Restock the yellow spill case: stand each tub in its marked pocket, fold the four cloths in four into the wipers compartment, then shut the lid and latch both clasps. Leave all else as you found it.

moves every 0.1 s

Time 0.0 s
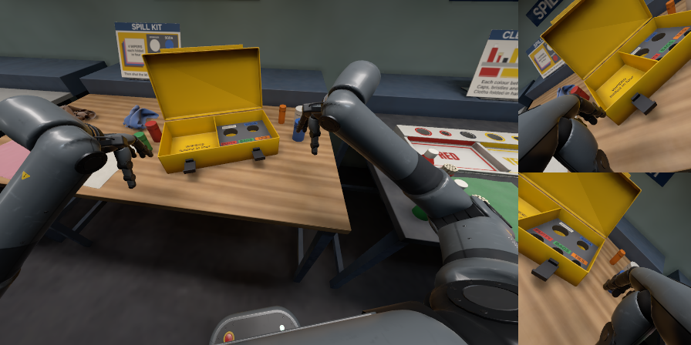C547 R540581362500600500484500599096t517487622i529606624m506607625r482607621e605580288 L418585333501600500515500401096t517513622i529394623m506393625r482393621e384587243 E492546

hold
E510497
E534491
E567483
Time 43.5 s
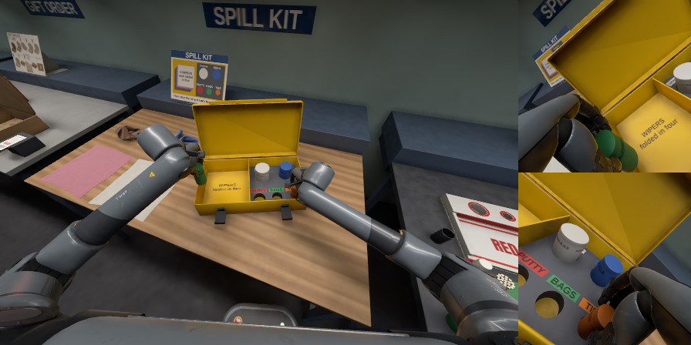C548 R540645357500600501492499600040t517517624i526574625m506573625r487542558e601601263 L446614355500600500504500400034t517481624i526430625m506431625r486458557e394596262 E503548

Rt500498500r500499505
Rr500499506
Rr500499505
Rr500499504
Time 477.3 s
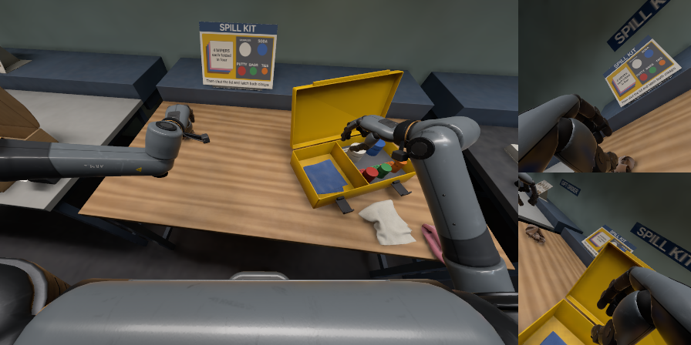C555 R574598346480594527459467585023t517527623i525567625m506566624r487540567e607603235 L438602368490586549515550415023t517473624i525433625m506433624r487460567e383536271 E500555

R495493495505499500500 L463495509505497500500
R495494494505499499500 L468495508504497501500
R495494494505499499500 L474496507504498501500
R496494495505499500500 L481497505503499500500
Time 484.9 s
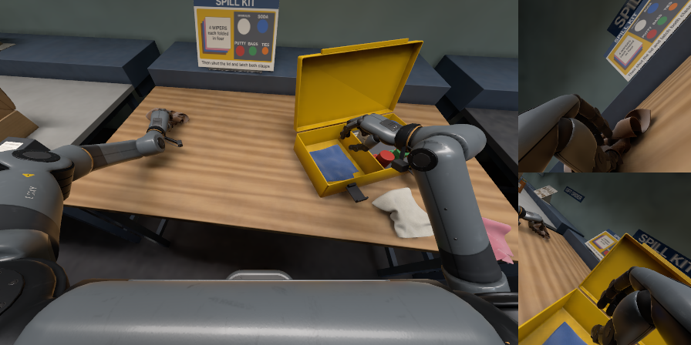C555 R571594343480591537457458580023t517527623i525567625m506566624r487540567e605604230 L395633411478569569501570429017t517471623i525437624m506438625r487459567e399566290 E500555

Lt500497500i500504500m500505500
Lt500497500i500504500m500505500
Lt500497500i500504500m500505500
Lt500497500i500504500m500505500
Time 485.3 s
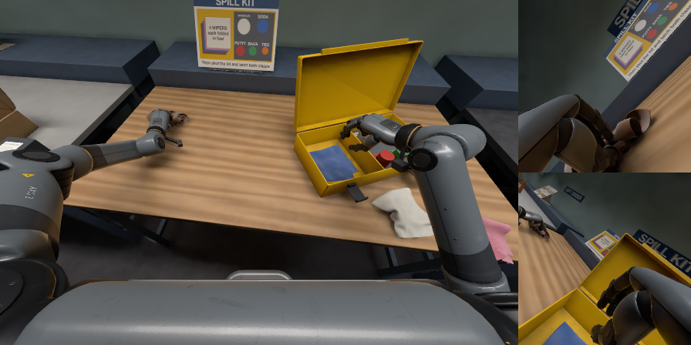C555 R571594343480591537457458580023t517527623i525567625m506566624r487540567e605604230 L395633411478569569501570429008t517467623i525442625m506444625r487459567e399566290 E500555

Lt500497500i500505500m500505500
Lt500496500i500505500m500506500
Li500505500m500506500
Lt500496500i500505500
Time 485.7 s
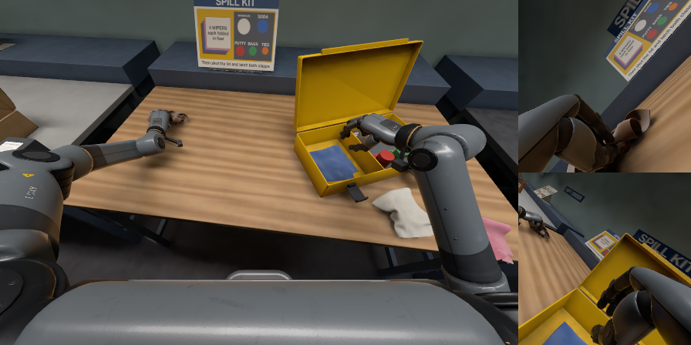C555 R571594343480591537457458580023t517527623i525567625m506566624r487540567e605604230 L395633411478569569501570429000t517464623i524447625m506450625r487459567e399566290 E500555

Lt500496500i500505499m500503499
Lt500495500i500505499
Lt500493500
Lt500494498m500504498r500500499
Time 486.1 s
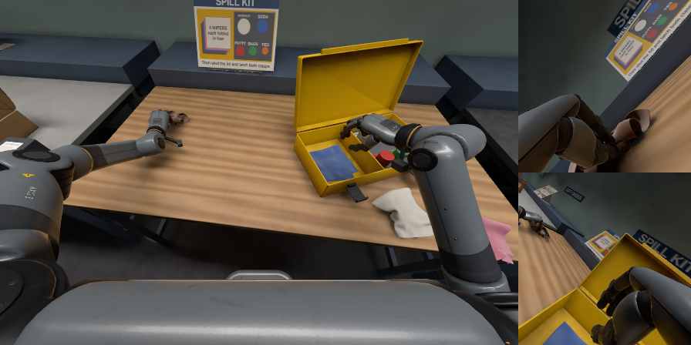C555 R571594343480591537457458580023t517527623i525567625m506566624r487540567e605604230 L395633411478569569501570429000t517463625i524448625m506450626r487459567e399566290 E500555

Lt501487495i499508497m500507496r500500497
Lt502481493i499511496m500510495
Lt502480493i499511496r500500497
Lm500509495r500500497
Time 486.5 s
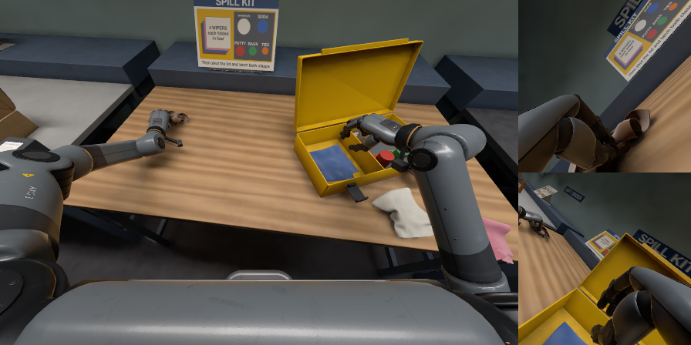C555 R571594343480591537457458580023t517527623i525567625m506566624r487540567e605604230 L395633411478569569501570429000t517464624i524450625m506452625r487459564e399566290 E500555

Lr500500497
Lr500500497
Lr500500497
hold
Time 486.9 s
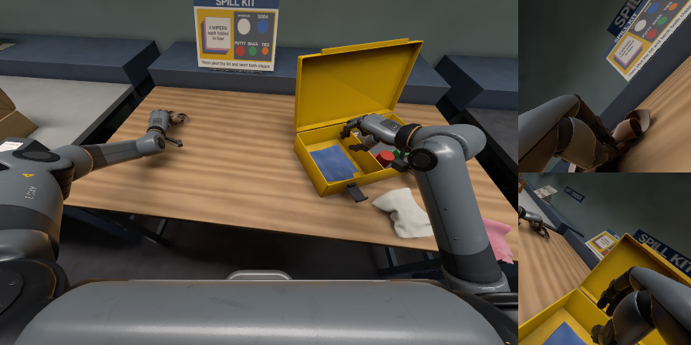C555 R571594343480591537457458580023t517527623i525567625m506566624r487540567e605604230 L395633411478569569501570429000t517464624i524450625m506452625r487459559e399566290 E500555

Lr500499497
hold
hold
L501495500r500499499
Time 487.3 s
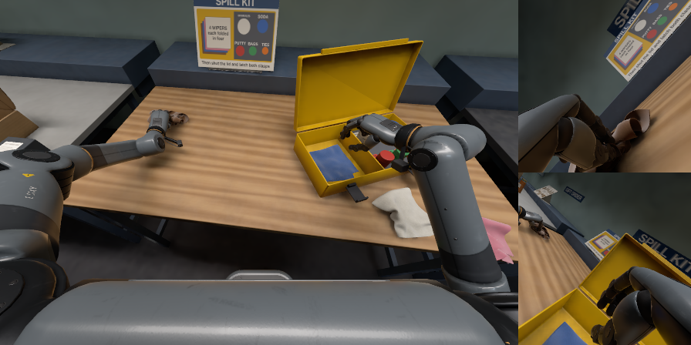C555 R571594343480591537457458580023t517527623i525567625m506566624r487540567e605604230 L395633411478569569501570429000t517464624i524450625m506452625r487458557e399566290 E500555

L501489500t502479493
L500484499e493486497
L501482498e493484499
L501481499e493485497
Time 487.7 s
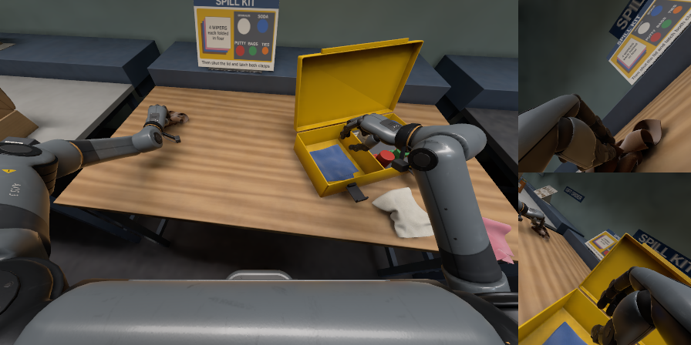C555 R571594343480591537457458580023t517527623i525567625m506566624r487540567e606604230 L395627411478569569501570429000t517463624i524449625m506452625r486458556e396561289 E500555

L501482499e493489496
L501482499
L501481499
L502482498
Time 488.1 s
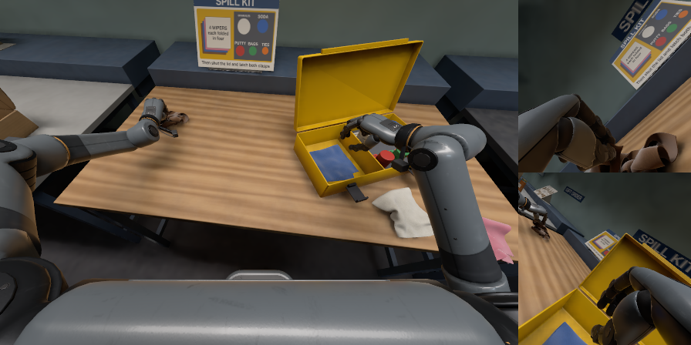C555 R571594343480591537457458580023t517527623i525567625m506566624r487540567e606604230 L396618410478569569501570429000t517463624i524449625m506452625r486458556e393556287 E500555

L502482498
L502482498500500499500
L503482497500501499500m500509495
L503481496500501499500
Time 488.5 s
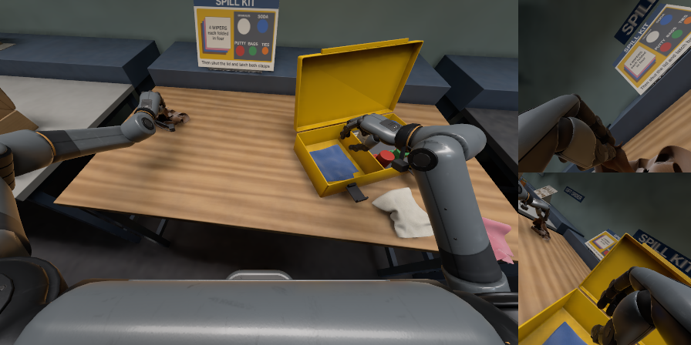C555 R571594343480591537457458580023t517527623i525567625m506566624r487540567e606604230 L397610409480570569501570429000t516463624i524450625m506452625r486458556e390552284 E500555

L504479496500501498500e494485495
L505474495500501498500
L506470494500501497500
L508467493500501497500
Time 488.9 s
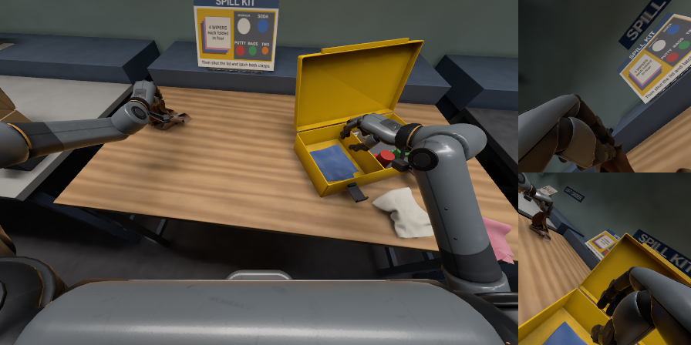C555 R571594343480591537457458580023t517527623i525567625m506566624r487540567e606604230 L400599407483570569503570429000t516463624i524450625m506453625r486458556e387545280 E500555

L508465493500501497500
L508465493499501497500e494480487
L508465493499502497500e495479487
L509466492500502497500e496481488
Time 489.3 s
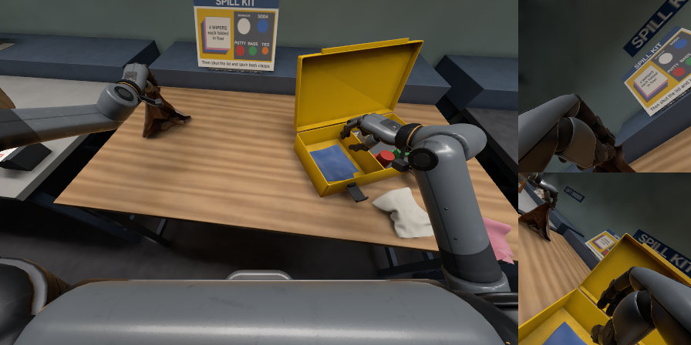C555 R571594343480591537457458580023t517527623i525567625m506566624r487540567e606604230 L403583404488572569504570428000t516463624i524450625m506452625r486458556e384537275 E500555

L509467491500502497500i499511496
L511468490500502497500
L514469489500503498500
L518471488499503498500
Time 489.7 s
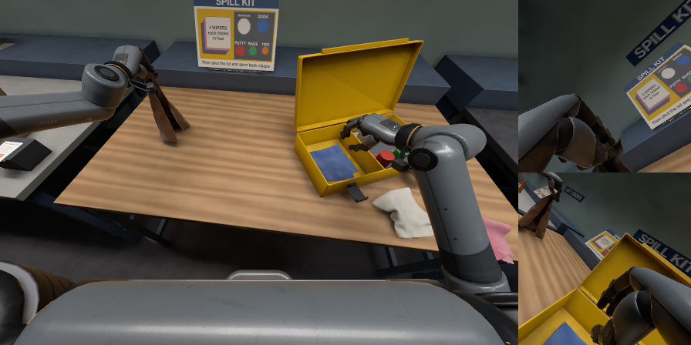C555 R571594343480591537457458580023t517527623i525567625m506566624r487540567e606604230 L409570399493572569504570428000t516463624i524451624m506453625r486458556e383531269 E500555

L520473486499504498500
L521476484499504499500
L523479484499505500500t503480492
L525481483500505500500
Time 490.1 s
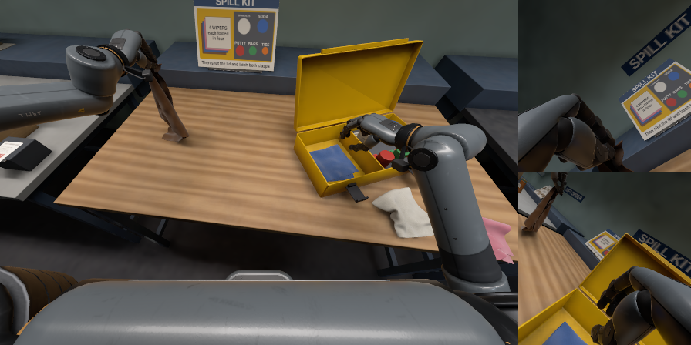C555 R571594343480591537457458580023t517527623i525567625m506566624r487540567e606604230 L419560393499573569501569427000t516463624i524451624m506453625r486458556e382526263 E500555

L525483482500505500500
L525484482499506500500
L526483483499506500500
L526484482499506500500e501491492
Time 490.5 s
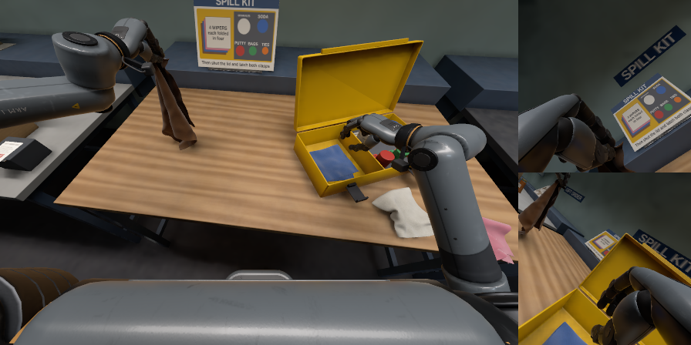C555 R571594343480591537457458580023t517527623i525567625m506566624r487540567e606604230 L431552385505573568495568427000t516463624i524452624m506453625r486458556e381524259 E500555

L526484482499506500500
L526483482499506500500
L526485482499505500500
L523486484499505500500
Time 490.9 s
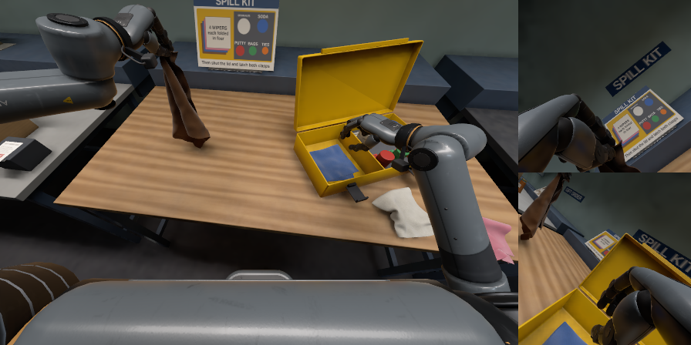C555 R571594343480591537457458580023t517527623i525567625m506566624r487540567e606604230 L441546378510574567489568427000t516463624i524452624m506453625r486458556e381521256 E500555

L520488487499504500500
L514490490499503500500
L510493493
L505497497500501500500
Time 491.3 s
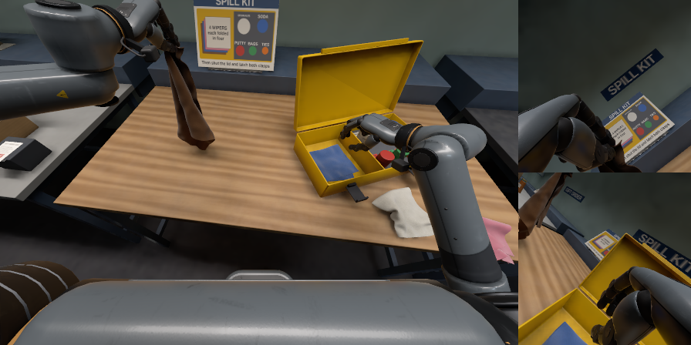C555 R571594343480591537457458580023t517527623i525567625m506566624r487540567e605604230 L448542373513574565486567427000t516463624i524452624m506453625r486458556e381520254 E500555

hold
hold
hold
hold
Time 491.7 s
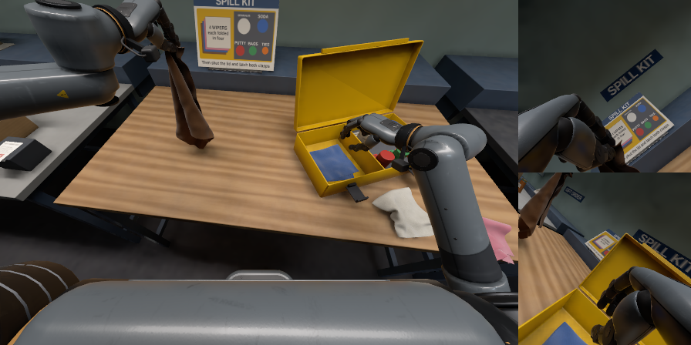C555 R571594343480591537457458580023t517527623i525567625m506566624r487540567e606604230 L448542373513574565486567427000t516463624i524452624m506453625r486458556e381520254 E500555

R500498499 L500498499
R500492500e500492500 L500492499e500492499
R500484500e500483500 L500484500e500483500
R500478500e500478500 L500477500e500478500
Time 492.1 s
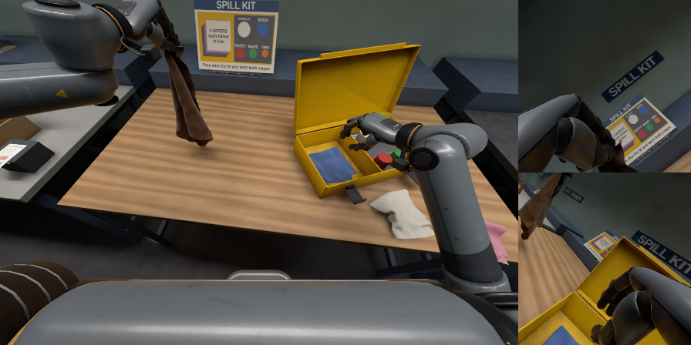C555 R571594343480591537457458580023t517527623i525567625m506566624r487540567e606605230 L448542373513574566486567427000t516463624i524452624m506453625r486458556e381521254 E500555

R500474499e501477502 L500474499e500477499
R500474500e501478502 L500474500e500478499
R500477500e501478501 L500476500e500479500
R500480500e500479500 L500481500e500479500
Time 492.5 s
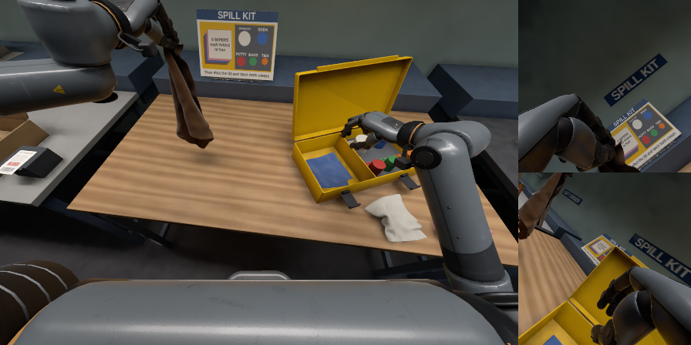C555 R571592343480591537457458580023t517527623i525567625m506566624r487540567e606605231 L448540373513574566486567427000t516463624i524452624m506453625r486458556e381521254 E500555

R500480500e500480500 L500480500e500479500
R500480500e500480500 L500479500e500480500
R500481500e500480500 L500481500e500480500
R500485500e498481497 L500485500e500481500
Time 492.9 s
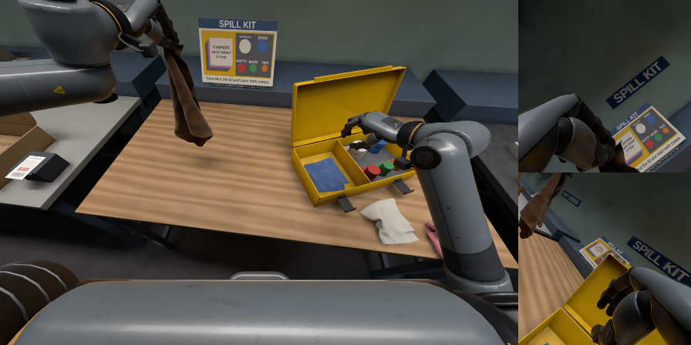C555 R571592343480591537456458580023t517527623i525567625m506566624r487540567e606605231 L448540373513574566486567427000t516463624i524452624m506453625r486458556e381521254 E500555

R500492500e497488497 L500492500e499487500
hold
hold
R500500500
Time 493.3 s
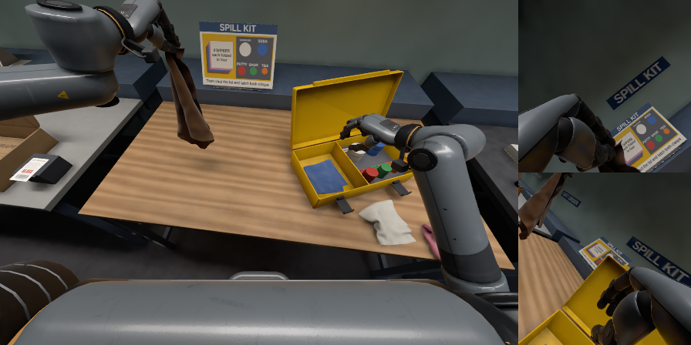C555 R571594343480591537457458580023t517527623i525567625m506566624r487540567e605605230 L448542373513574565486567427000t516463624i524452624m506453625r486458556e381520254 E500555

hold
hold
hold
hold
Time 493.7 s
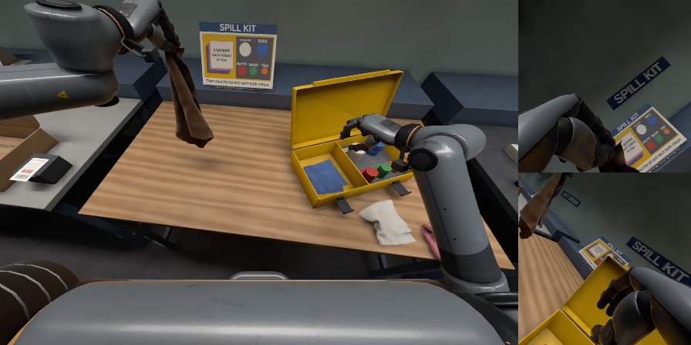C555 R571594343480591537457458580023t517527623i525567625m506566624r487540567e605605230 L448542373513574566486567427000t516463624i524452624m506453625r486458556e381520255 E500555

hold
hold
hold
hold
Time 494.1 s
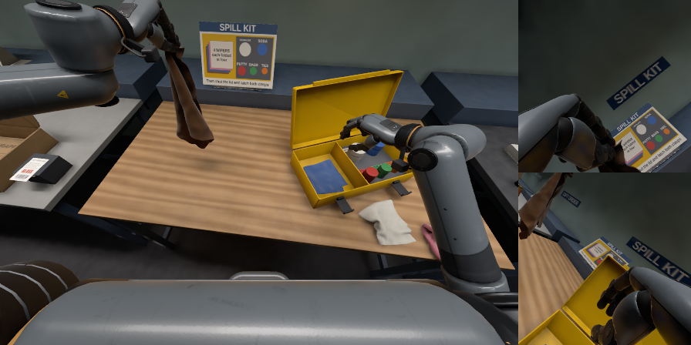C555 R571594343480591537457458580023t517527623i525567625m506566624r487540567e605605230 L448542373513574565486567427000t516463624i524452624m506453625r486458556e381520254 E500555

hold
hold
hold
hold
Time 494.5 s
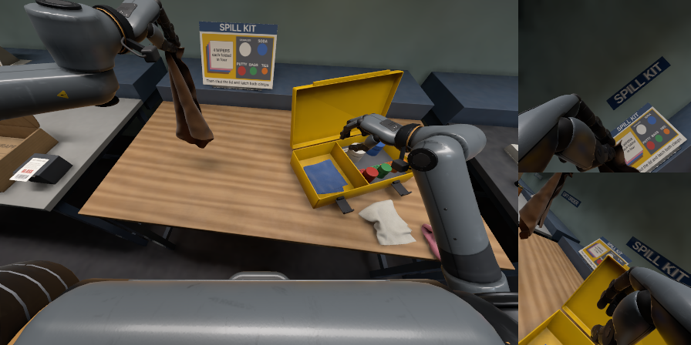C555 R571594343480591537457458580023t517527623i525567625m506566624r487540567e605605230 L448542373513574565486567427000t516463624i524452624m506453625r486458556e381520254 E500555

hold
hold
hold
hold
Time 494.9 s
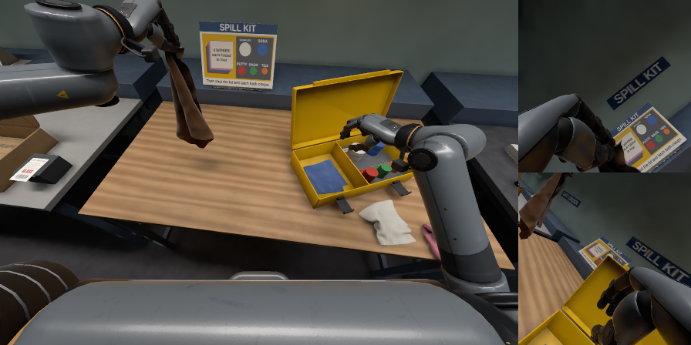C555 R571594343480591537457458580023t517527623i525567625m506566624r487540567e605604230 L448542373513574565486567427000t516463624i524452624m506453625r486458556e381520254 E500555

hold
hold
hold
hold
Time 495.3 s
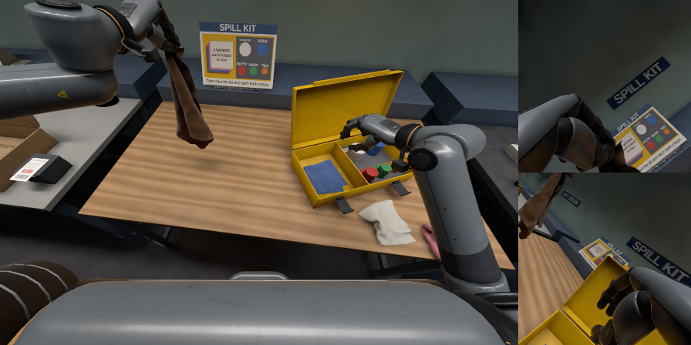C555 R571594343480591537457458580023t517527623i525567625m506566624r487540567e605604230 L448542373513574565486567427000t516463624i524452624m506453625r486458556e381520254 E500555

hold
hold
hold
hold
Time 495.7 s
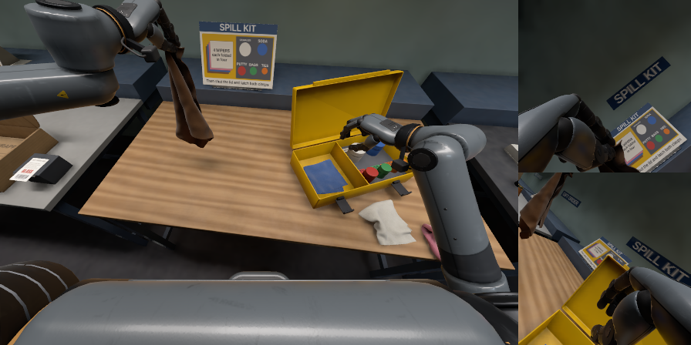C555 R571594343480591537457458580023t517527623i525567625m506566624r487540567e605605230 L448542373513574565486567427000t516463624i524452624m506453625r486458556e381520254 E500555

hold
hold
hold
hold
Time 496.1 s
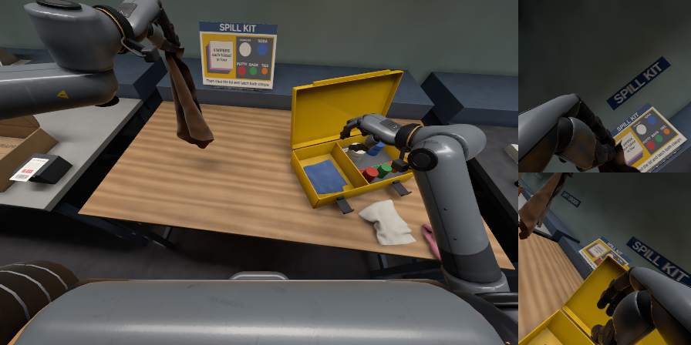C555 R571594343480591537457458580023t517527623i525567625m506566624r487540567e605604230 L448542373513574565486567427000t516463624i524452624m506453625r486458556e381520254 E500555

hold
hold
hold
hold
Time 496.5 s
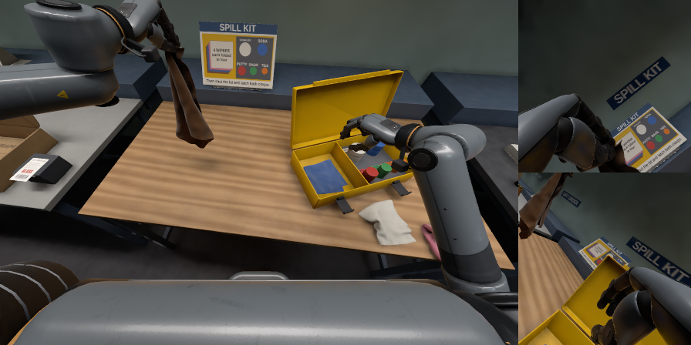C555 R571594343480591537457458580023t517527623i525567625m506566624r487540567e605604230 L448542373513574565486567427000t516463624i524452624m506453625r486458556e381520254 E500555

hold
hold
hold
hold
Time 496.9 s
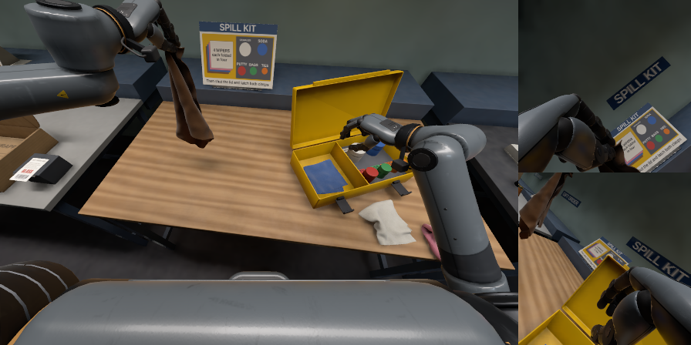C555 R571594343480591537457458580023t517527623i525567625m506566624r487540567e605604230 L448542373513574565486567427000t516463624i524452624m506453625r486458556e381520254 E500555

hold
hold
hold
hold
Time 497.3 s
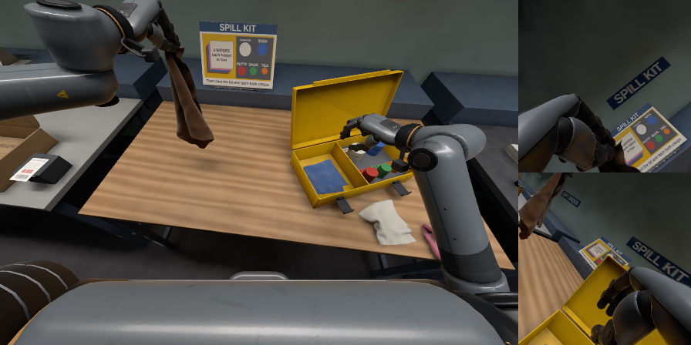C555 R571594343480591537457458580023t517527623i525567625m506566624r487540567e605604230 L448542373513574565486567427000t516463624i524452624m506453625r486458556e381520254 E500555

hold
hold
hold
hold
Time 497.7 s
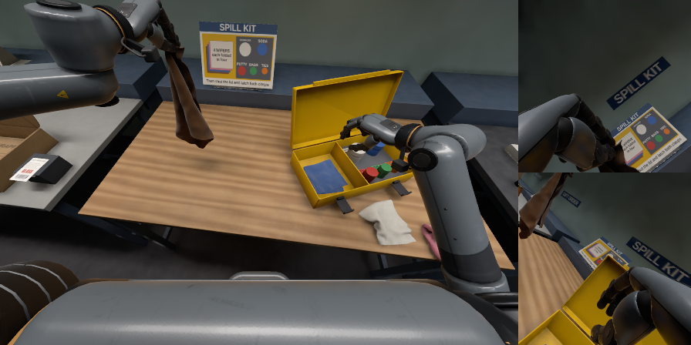C555 R571594343480591537457458580023t517527623i525567625m506566624r487540567e605604230 L448542373513574565486567427000t516463624i524452624m506453625r486458556e381520254 E500555

hold
hold
hold
hold
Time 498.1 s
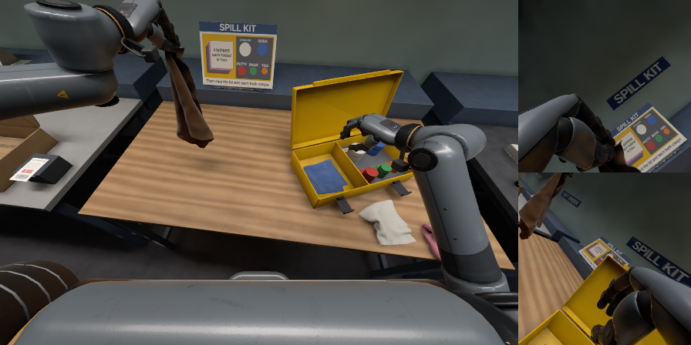C555 R571594343480591537457458580023t517527623i525567625m506566624r487540567e605604230 L448542373513574565486567427000t516463624i524452624m506453625r486458556e381520254 E500555

hold
hold
hold
hold
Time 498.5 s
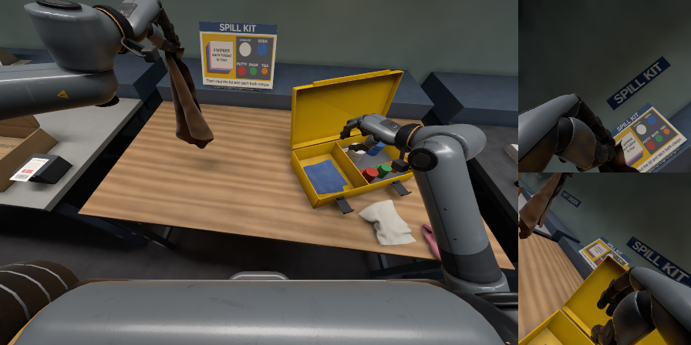C555 R571594343480591537457458580023t517527623i525567625m506566624r487540567e605604230 L448542373513574565486567427000t516463624i524452624m506453625r486458556e381520254 E500555

hold
hold
Re514486495
Re528470490
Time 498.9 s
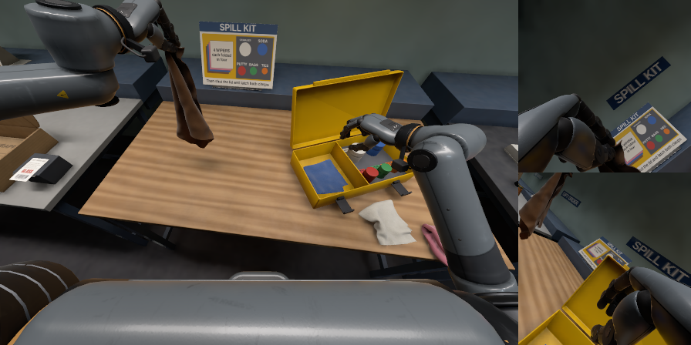C555 R571594343480591537457458580023t517527623i525567625m506566624r487540567e608602229 L448542373513574565486567427000t516463624i524452624m506453625r486458556e381520254 E500555

Re533461489
Re530459490
Re526457492
Re523455494
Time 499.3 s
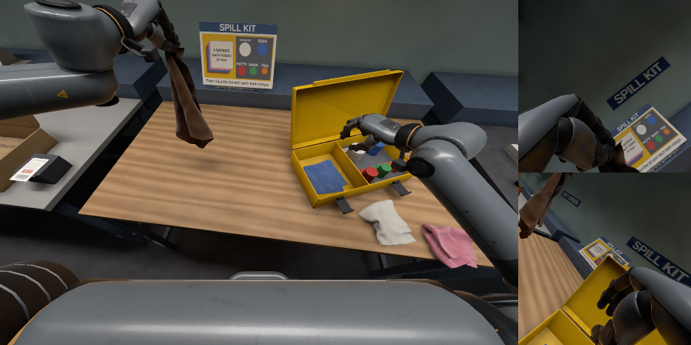C555 R571594343480591537457458580023t517527623i525567625m506566624r487540567e621585225 L448542373513574566486567427000t516463624i524452624m506453625r486458556e381520254 E500555

Re520454496
Re516454498
Re512455500
Re509456502
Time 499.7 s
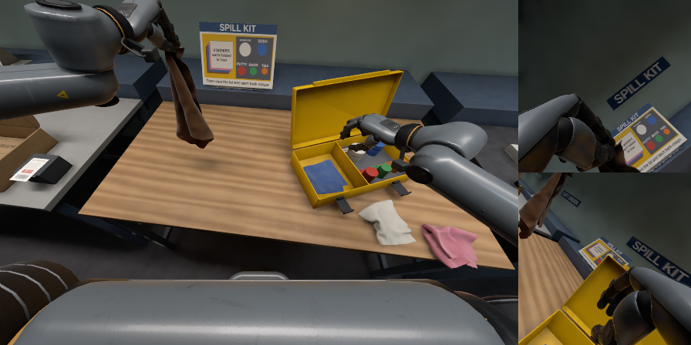C555 R571594343480591537457458580023t517527623i525567625m506566624r487540567e628565225 L448542373513574566486567427000t516463624i524452624m506453625r486458556e381520254 E500555

Re506459503
Re504464505
Re500468506
Re500471504
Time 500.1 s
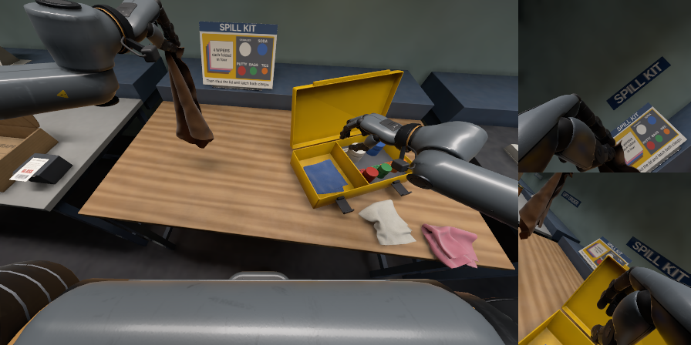C555 R571594343480591537457458580023t517527623i525567625m506566624r487540567e630549226 L448542373513574566486567427000t516463624i524452624m506453625r486458556e381520254 E500555

Re499477504
Re498482505
R500500500e498484504
Re498487504
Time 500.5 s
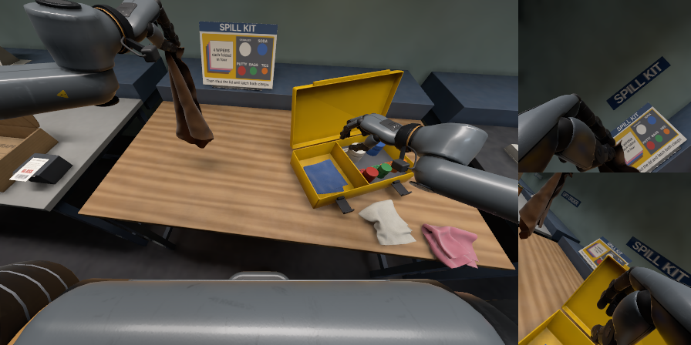C555 R571594343480591537457458580023t517527623i525567625m506566624r487540567e629539228 L448542373513574565486567427000t516463624i524452624m506453625r486458556e381520254 E500555

Re498490504
Re499492502
R500500500e499493502
Re499494503
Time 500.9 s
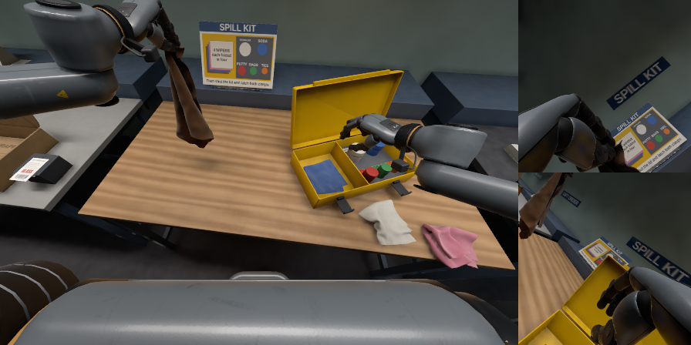C555 R571594343480591537457458580023t517527623i525567625m506566624r487540567e628536229 L448542373513574565486567427000t516463624i524452624m506453625r486458556e381520254 E500555

hold
hold
Re499497502
R499500500500501501500t500498500i500502500m500502500
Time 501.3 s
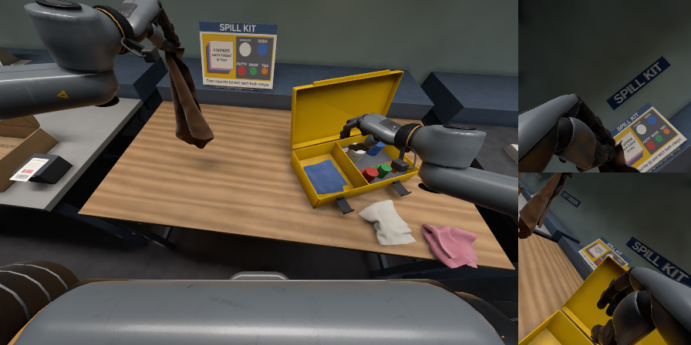C555 R571594343480591537457458580023t517527623i525567625m506566624r487540567e628534230 L448542373513574565486567427000t516463624i524452624m506453625r486458556e381520255 E500555

R497501500500501502500
R494499501501501504500
R492500502501502507500
R488501503501503510500
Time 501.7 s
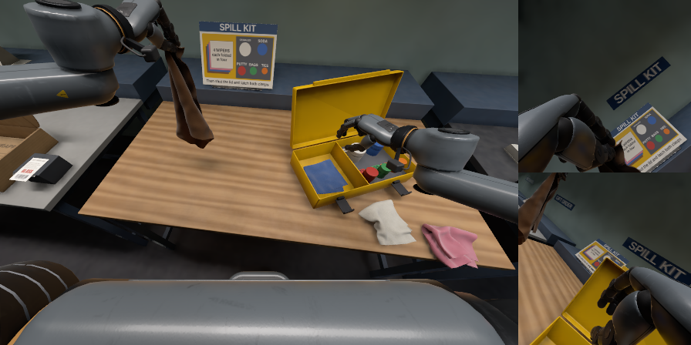C555 R567594344474588539462454580027t517525623i525569625m506568624r487540567e629539230 L448542373513574565486567427000t516463624i524452624m506453625r486458556e381520254 E500555

R483501504502503512500
R480501504502503513500
R479501504502503514500
R479502504502504514500
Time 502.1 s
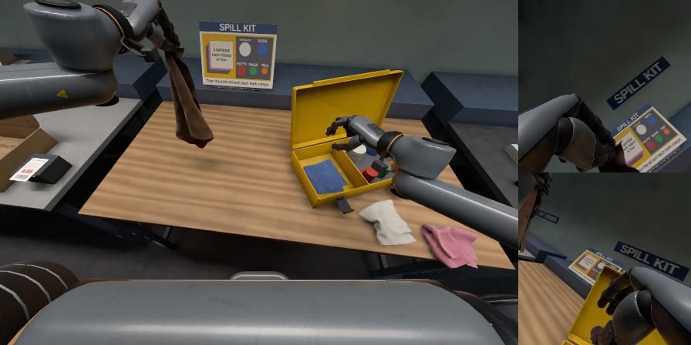C555 R558594346459581542476446581027t517525623i525569625m506568624r487540567e630556230 L448542373513574565486567427000t516463624i524452624m506453625r486458556e381520254 E500555

R478502504502504515500e492548501
R478501504502504515500e488548501
R479502505502504515500
R478502505502504515500
